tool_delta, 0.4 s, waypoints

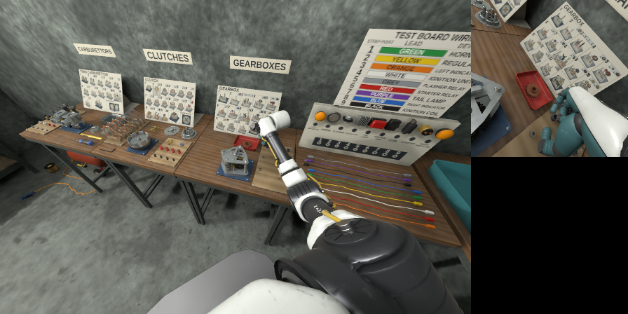R 140 552 642, 0 100 0, -20 0 98, 16, tips 18 25 107, 17 69 108, 6 43 74, -9 40 66, -21 39 59. Base. Head -29 46. Camera 688, 0 72 69, 100 0 0

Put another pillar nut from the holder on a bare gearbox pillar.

R471502579500500502501i500500500m500500500r500500500l501500500 B499500499 E502499
